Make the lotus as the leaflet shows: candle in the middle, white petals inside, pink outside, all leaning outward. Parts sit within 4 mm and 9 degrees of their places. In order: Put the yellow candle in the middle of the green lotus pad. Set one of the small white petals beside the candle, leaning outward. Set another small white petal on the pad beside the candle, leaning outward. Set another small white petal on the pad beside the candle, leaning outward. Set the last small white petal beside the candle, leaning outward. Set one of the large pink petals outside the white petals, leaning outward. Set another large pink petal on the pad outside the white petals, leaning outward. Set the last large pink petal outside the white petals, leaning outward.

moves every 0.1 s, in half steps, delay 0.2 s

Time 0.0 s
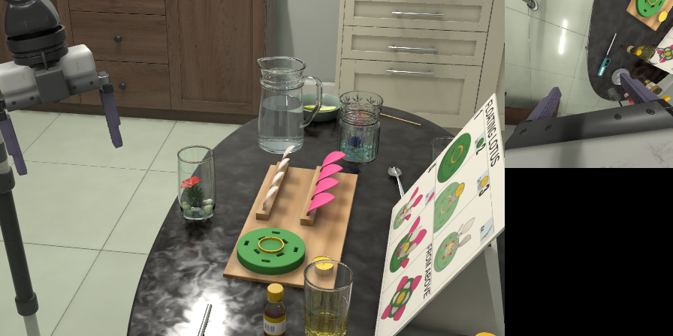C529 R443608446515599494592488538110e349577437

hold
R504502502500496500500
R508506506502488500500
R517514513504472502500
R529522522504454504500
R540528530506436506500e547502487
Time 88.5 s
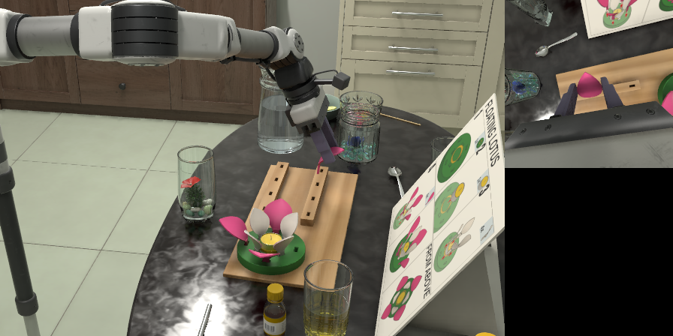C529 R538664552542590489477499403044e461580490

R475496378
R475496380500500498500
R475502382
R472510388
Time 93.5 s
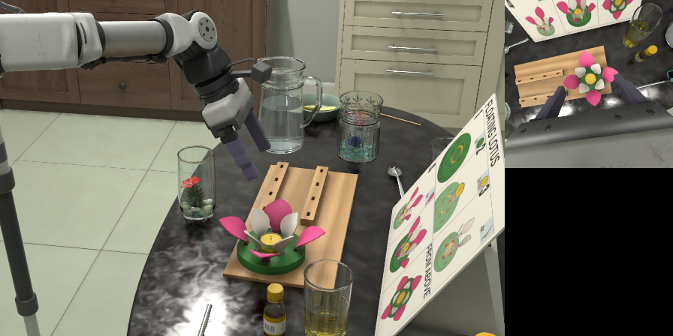C529 R503640503545589490479500402090e417569444

hold
hold
hold
hold
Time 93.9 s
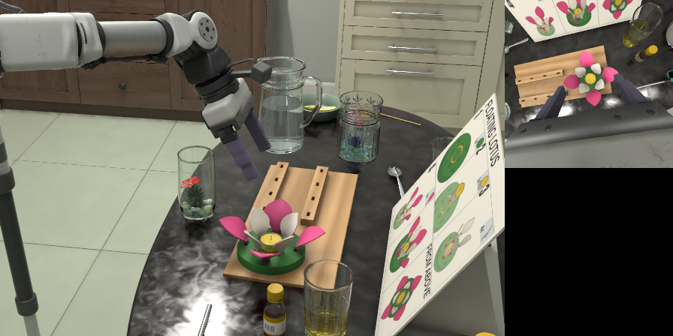C529 R503640503545589490479500402090e417569444

hold
hold
hold
hold
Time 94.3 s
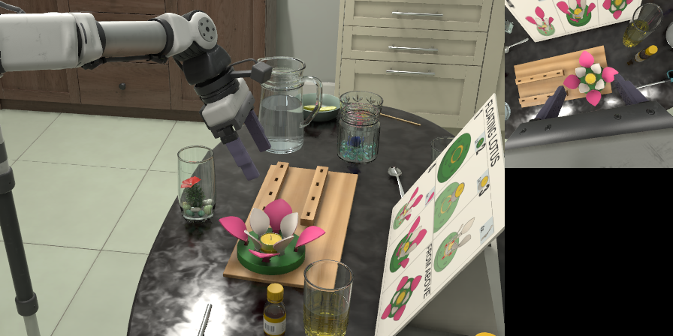C529 R503640503545589490479500402090e417569444

done
